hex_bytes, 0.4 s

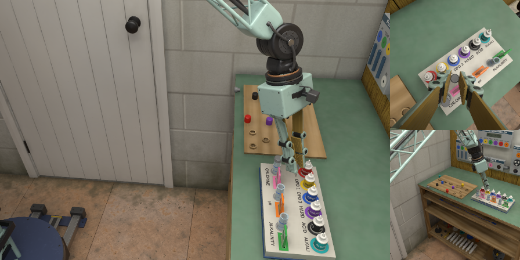R 273 692 693, 22 94 -26, -77 1 -64, 21. Camera 821, 0 64 77, 100 0 0

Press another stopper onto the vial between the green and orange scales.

A2ABE78D8800800801FF5
